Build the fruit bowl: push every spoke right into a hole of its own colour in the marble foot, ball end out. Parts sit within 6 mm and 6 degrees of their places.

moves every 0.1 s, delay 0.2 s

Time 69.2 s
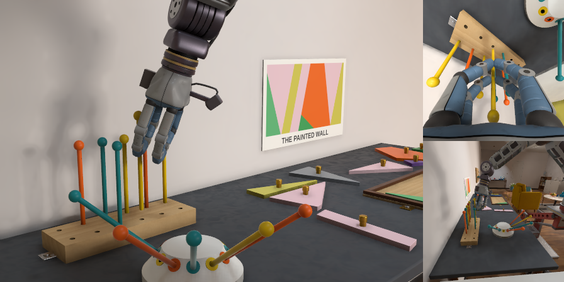C510 R473542454467594504487499401000t518494646i518507646m482509647r482489647e544432388

R497478475498494491500
R497480463497491485500
R494481451498488479500
R491484445500487476500
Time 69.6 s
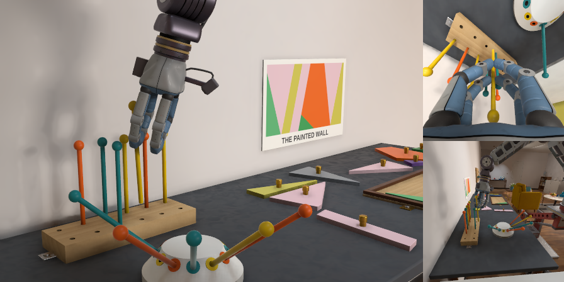C510 R473534444478597499494498400000t518494646i518507646m482509647r482489647e542428383

R484489443503485476500
R479492444504484477500
R475497443506484478500
R474500443507484479500
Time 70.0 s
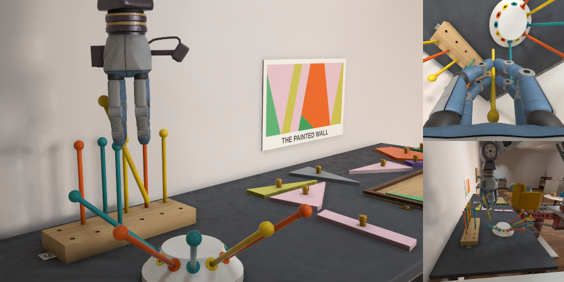C510 R468529422511599501514499401000t518494646i518507646m482509647r482489647e531428370

R476508445507482481500
R481515449507481483500
R488522458506482486500
R494525469504484489500
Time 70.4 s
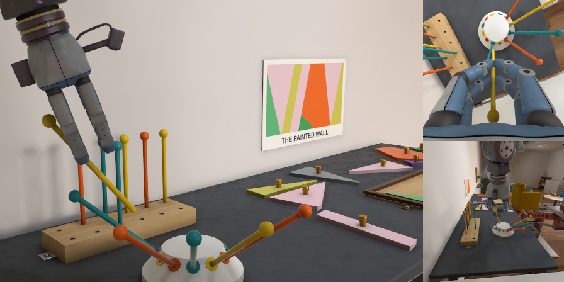C510 R459531400535592517539502408000t518494646i518507646m482509647r482489647e517435356

R502524484502489493500
R508519495501494496500
R511515503
R510512505
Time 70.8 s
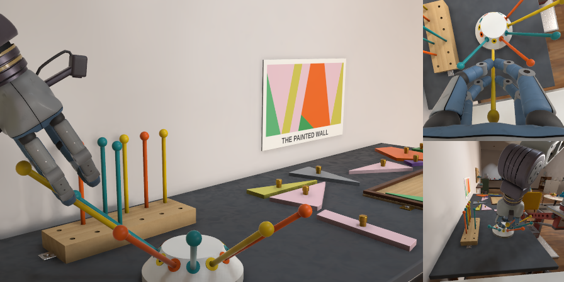C510 R459540392542587527554501416000t518494646i518507646m482509647r482489647e512439350

R506507504
R502502502
hold
hold
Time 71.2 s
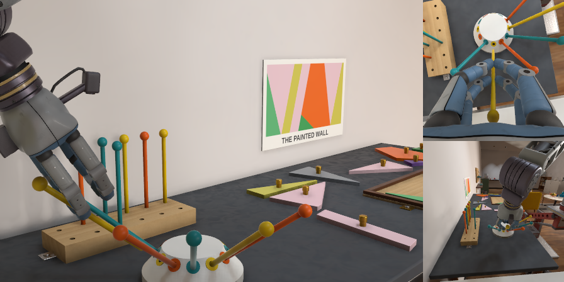C510 R462543394542587527554500416000t518494646i518507646m482509647r482489647e512439351

R504504502500500499500i500497499
R508508504
R511511505501500499500
R510510506i500497498
R508509504
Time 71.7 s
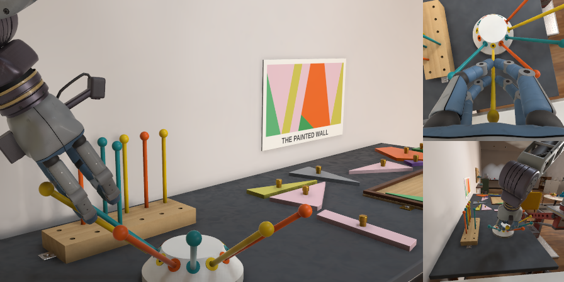C510 R465546395543586528554500416000t518494646i518507646m482509647r482489647e512439352

R505506503
hold
R501501501
hold
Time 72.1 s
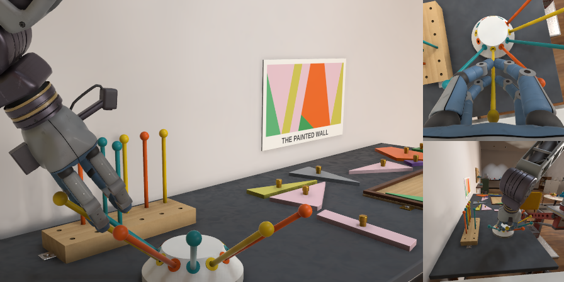C510 R467549397543586528554500416000t518494646i518508646m482509647r482489647e513440352

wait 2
R501500500i500496499
R501500501
R503502502
R504504503
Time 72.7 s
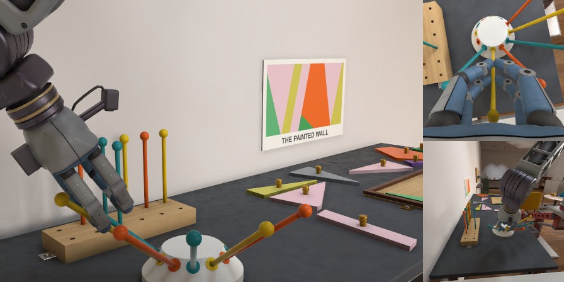C510 R468549397543586528554500416000t518494646i518507646m482509647r482489647e513439353

R507507505
R508508506
R509508506
R507507504
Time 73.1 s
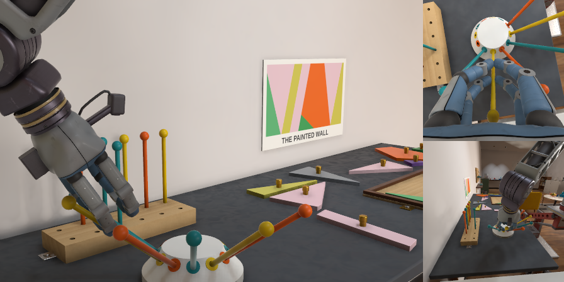C510 R470551399543586528554500416000t518494646i518507646m482509647r482489647e513439354

R504505503
R502503501
hold
R501500500
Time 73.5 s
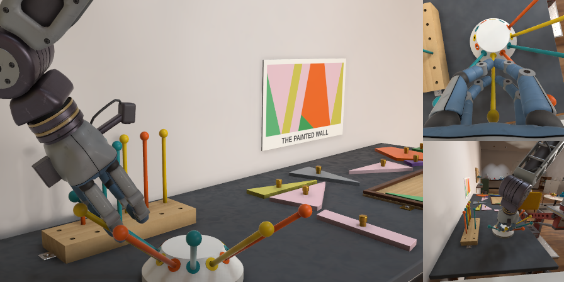C510 R472553400543586528554500416000t518494646i518507646m482509647r482489647e514440355

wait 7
Rt500500499i500498499m500497498r500504498
Rt500495500i500504500m500502499r500499499
Rt500490500i500508500m500507499r500495499
Rt500491501i500509501m500507500r500495500
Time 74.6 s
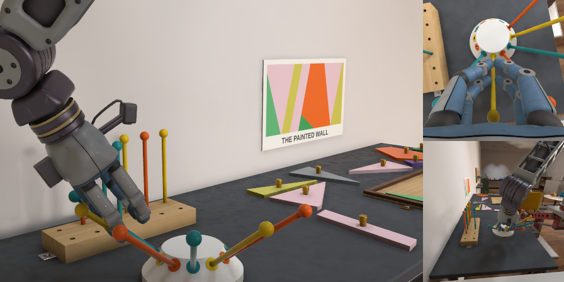C510 R472553400543586528554500416000t518493646i518508646m482510647r482489647e514439355

Rr500495500
hold
Rt500499500r500499500
R500499500
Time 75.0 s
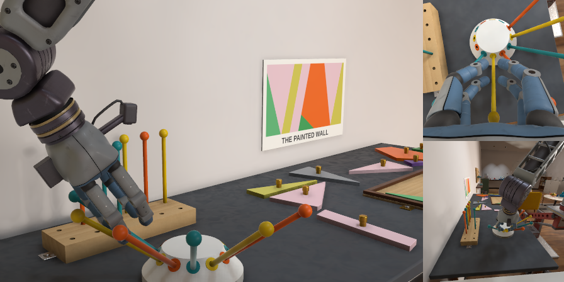C510 R472554400543586528554500416016t518484647i518516647m482516647r482483646e514439355

R500492500
R500483500
R500477503499502502500
R500475509498506506500
R502475519496513511500
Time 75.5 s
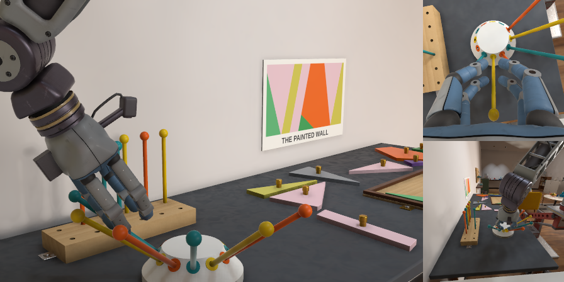C510 R472549400543586528554500416017t518484647i518516647m482516647r482483646e516436355

R503476527494519517500
R505481534494522521500
R508486538494524524500
R510492541494525525500
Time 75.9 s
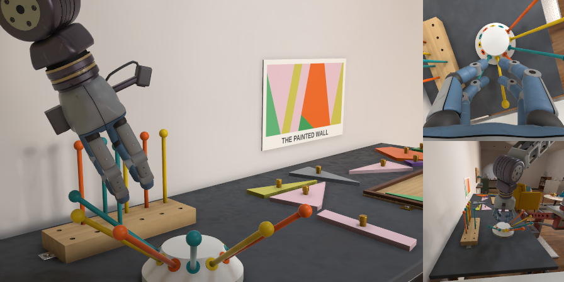C510 R473539408530594515535503407017t518484647i518516647m482516647r482483646e526429362

R512494543496524525500
R512497543498524524500
R511499542500525524500
R505505536502524521500
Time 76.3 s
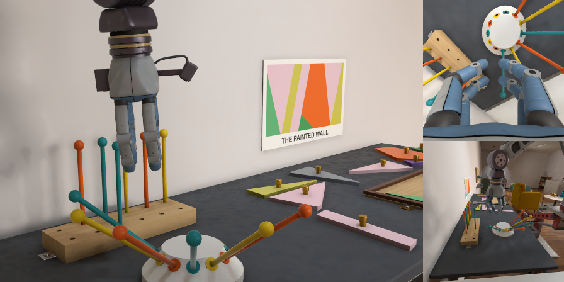C510 R476536424499600503500503400017t518484647i518516647m482516647r482483646e540422372

R499511527503522518500
R493517519502517513500
R490519515502511509500
R487518510502506504500
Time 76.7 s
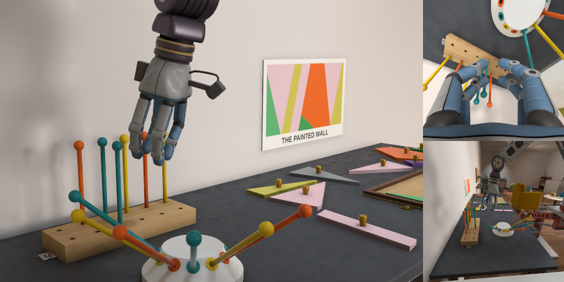C510 R476539438473596510467501406017t518484647i518516647m482516647r482483646e545422377

R489513506501502502500
R492508502
R497503501
hold
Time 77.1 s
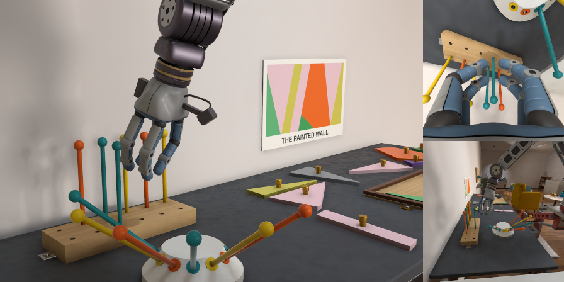C510 R472546442468594514460500408017t518484647i518516647m482516647r482483646e542427380

hold
R496504502500500499500
R491509504
R488513505499500499500
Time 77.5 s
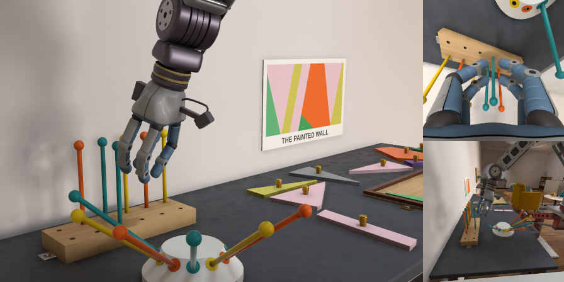C510 R471546442468594514460500408017t518484647i518516647m482516647r482483646e541427380

R488513506
R489512506
R492510504
R495506502
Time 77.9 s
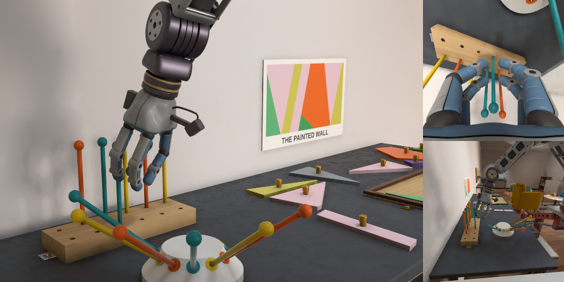C510 R467551444470594513460500408017t518484647i518516647m482516647r482483646e537433383

R498504501
R499501501
hold
Rt500502500i500498500m500498500
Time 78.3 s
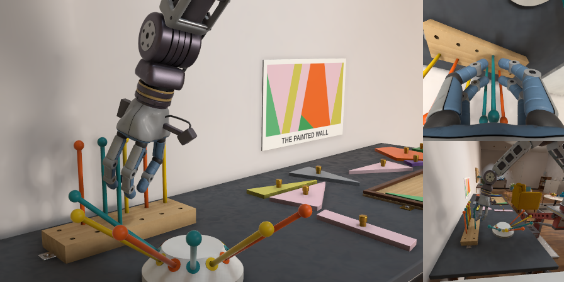C510 R465554445469594513460500408017t518484647i518516647m482516647r482483646e536435384

Rt500506500i500494500m500495500r500504501
hold
Rt500506500i500494500m500495500r500505500
Rt500506500i500494500m500495500r500506500
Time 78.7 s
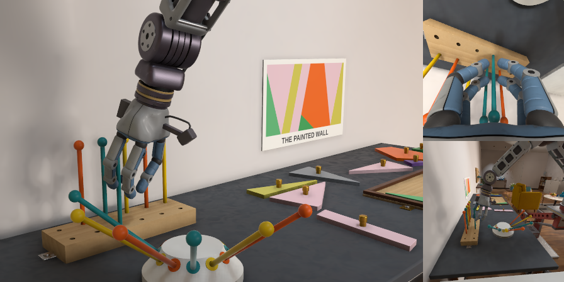C510 R465554445469594513460500408008t518488647i518512647m482513647r482485647e536435384

Rt500506500i500494500m500495500r500506500
R500499500i500494500m500495500r500506500
R500496500t500502498i500495497m500495497r500505497
R500492500t500502498m500494497r500505497
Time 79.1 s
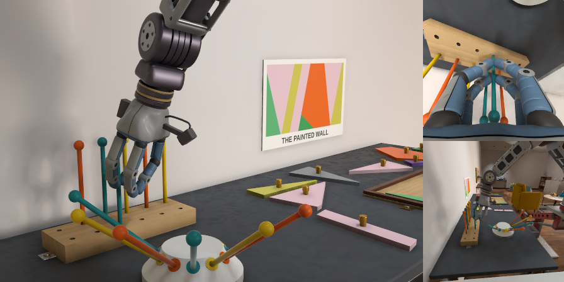C510 R465553445469594513460500408000t518494647i518507648m482510648r482489648e536435384

R500484500
R500478500m500495498
R500475500
R500478500
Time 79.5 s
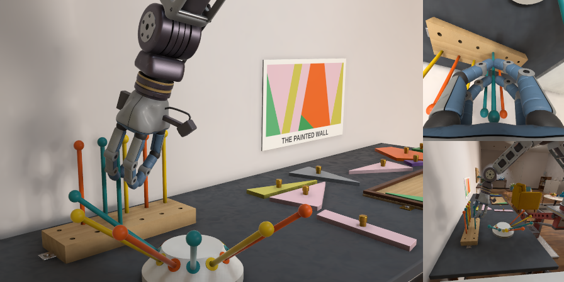C510 R465548445469594513460500408000t518494646i518507646m482510647r482489647e538432382

R500486500
hold
hold
hold
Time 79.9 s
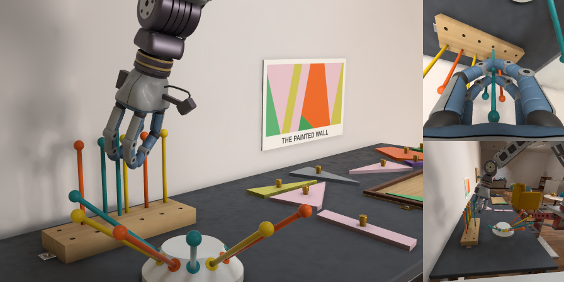C510 R465541445469594513460500408000t518494646i518507646m482510647r482489647e539429381

hold
R503493502498502498500
R506488504495504497500
R514491509490509494500
R521500513485514491500
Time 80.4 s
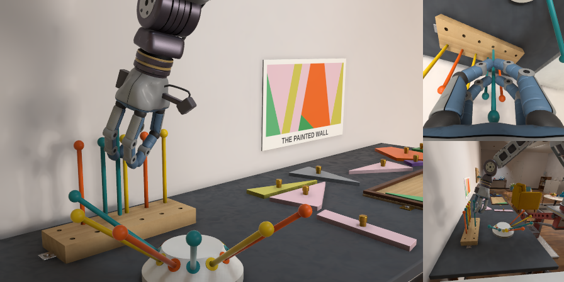C510 R466540446471595512458499409000t518494646i518507646m482510647r482489647e540429381

R526503517481519489500
R527502519479522489500
R526498520479523491500
R525495519479524492500
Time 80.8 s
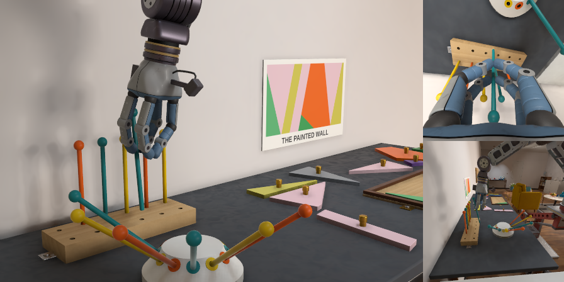C510 R475539451484599495439486422000t518494646i518507646m482510647r482489647e540438390

R525492516479524492500
R523493513479522492500
R521497508480519492500
R517505503482515491500
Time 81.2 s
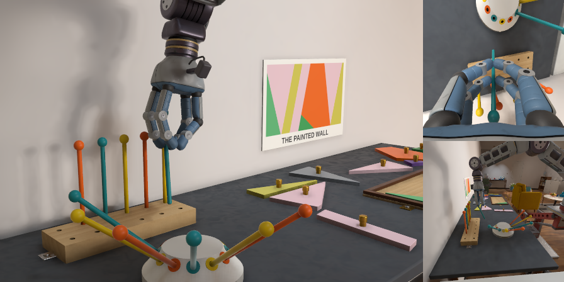C510 R485536457490595470415476453000t518494646i518507646m482510647r482489647e543451402

R512512495486510492500
R508515490490506494500
R504513488495503497500
R502512488
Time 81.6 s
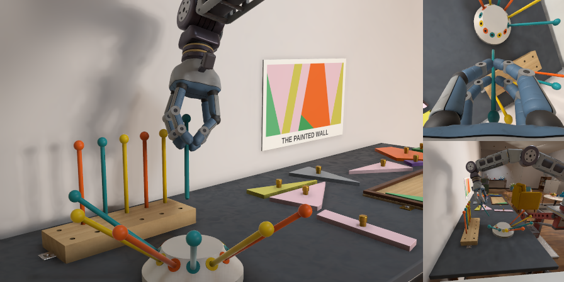C510 R492539457493587451405479476000t518494646i518507646m482510647r482489647e544463409

R501509490
R501506492
R500503496
R500501498
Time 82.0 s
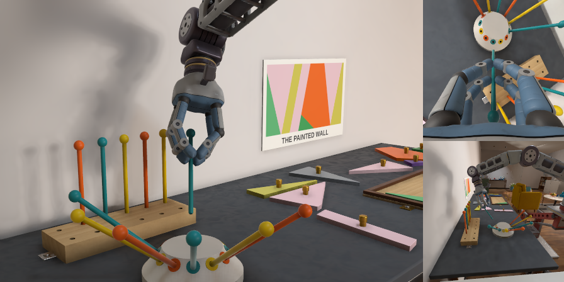C510 R493543453493586449405480478000t518494646i518507646m482510647r482489647e544460407

hold
hold
hold
R500504495
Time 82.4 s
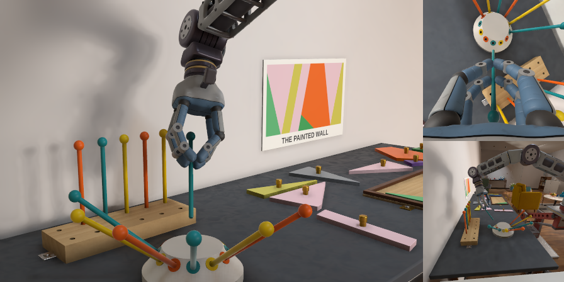C510 R493544452493586449405480478000t518494646i518507646m482510647r482489647e544459407

R501507490499499499500
R501509486
R501510487
R501508489
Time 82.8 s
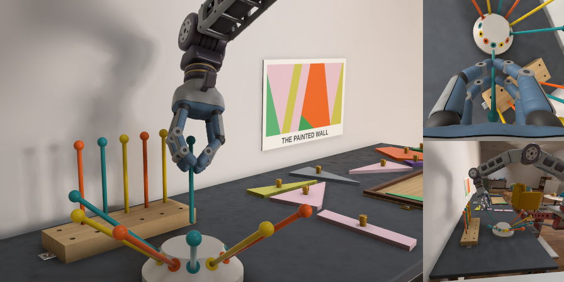C510 R493546448495585448405480478000t518494646i518507646m482510647r482489647e543458406

R500506493
R500502496
hold
hold
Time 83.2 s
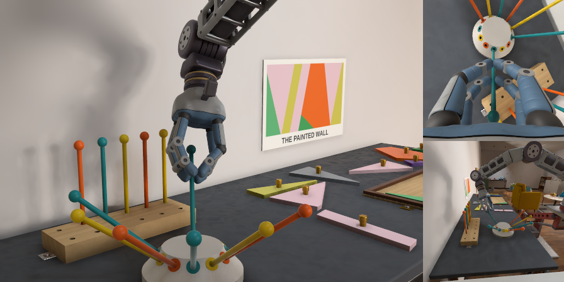C510 R493549445495585448405480478000t518494646i518507646m482510647r482489647e543456405

hold
R500501499
R499502498
R499503496
R500504495
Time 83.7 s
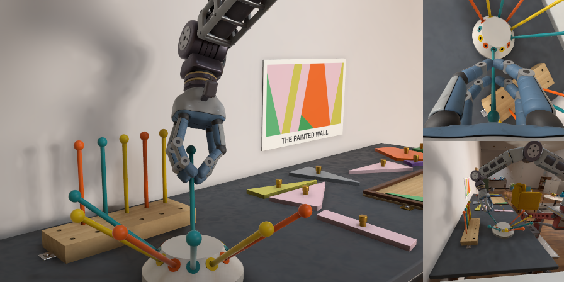C510 R493549445495585448405480478000t518494646i518507646m482510647r482489647e543455404

R501507492
R501509490
R501508490
R500506492
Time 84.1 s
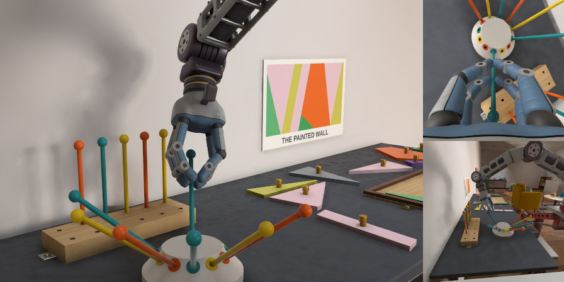C510 R493551442495585448405480477000t518494646i518507646m482510647r482489647e543454403

R500504495
R500503497
hold
hold
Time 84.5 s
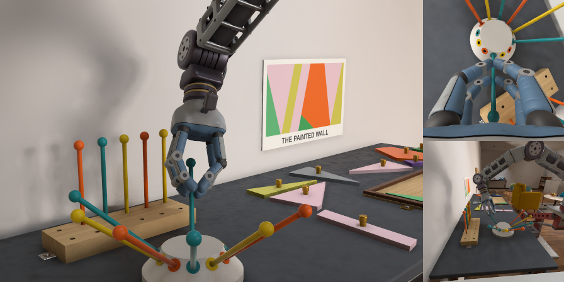C510 R493553439495585448405480477000t518494646i518507646m482510647r482489647e542453403

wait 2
Rt500501499i500497499m500496498r500504498
Rt500497500i500502500m500500499r500500499
Rt500492501i500508501m500505500r500496500
Rt500491501i500510501m500507500r500495500
Rt500493500r500495500
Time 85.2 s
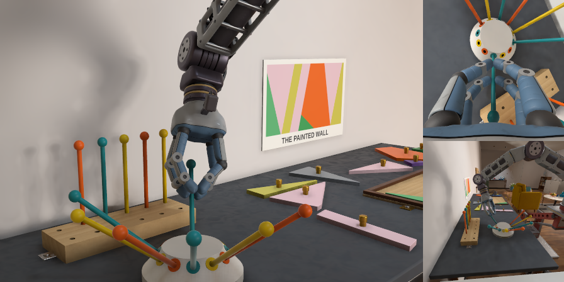C510 R493554439495585448405480477000t518492646i518507646m482510646r482489647e542453403

hold
hold
hold
R501495500
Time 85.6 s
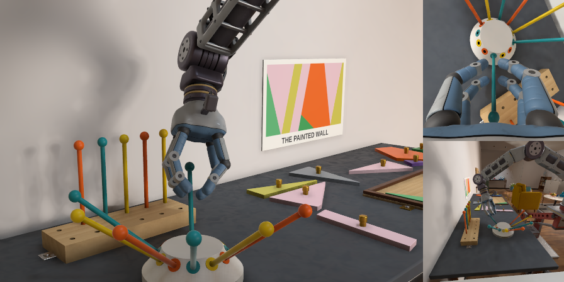C510 R493554439495585448405480477017t518484646i518516647m482517646r482483647e542453403

R503485500
R502477500503500499500
R498474500508500496500
R488476499515500493500
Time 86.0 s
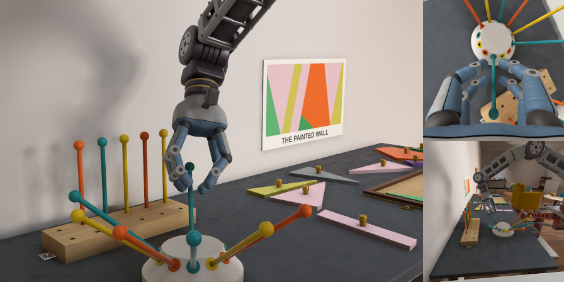C510 R494549439495586450404481477017t518484646i518517647m482517646r482483647e543449401

R477479497522499490500
R466486494528500489500
R459495490532502490500
R453502486532504494500
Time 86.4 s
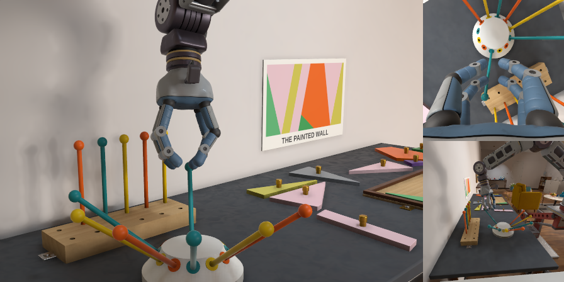C510 R486541439507597476403500474017t518484646i518517647m482517646r482483647e538439389

R447504482531504499500
R446504481529502504500
R447502481527500509500
R454503485523499512500
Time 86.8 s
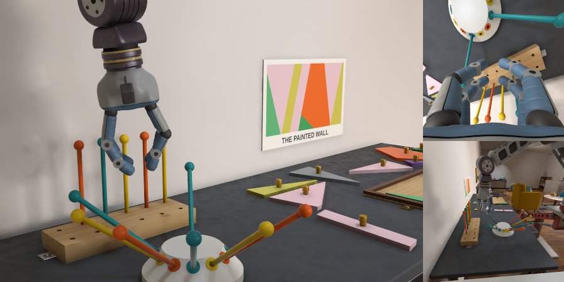C510 R466542434510598519403514482017t518484646i518517647m482517646r482483647e527435373

R464505492519499512500
R475508500513498510500
R483511506507498507500
R490512511504499504500
